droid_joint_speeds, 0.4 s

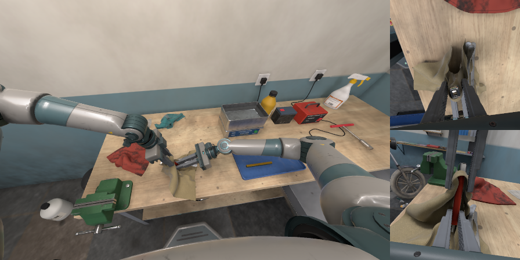R joints 51 42 -89 109 118 -22 -72, 453 33 956, -5 92 -38, 100 6 0, 14. L joints 96 34 -117 129 -104 51 10, 450 62 1020, 1 -31 -95, 100 5 -1, 32. Torso joints 854. Base. Head -8 48. Camera 134 -11 1577, 66 -9 -75, -14 -99 0

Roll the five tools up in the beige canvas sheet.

[0.00, 0.00, 0.00, 0.00, 0.00, 0.00, 0.00, 0.93, 0.04, 0.03, 0.02, 0.03, 0.05, 0.01, -0.03, 0.75, 0.000, 0.000, 0.000, 0.000, 0.00, 0.00]
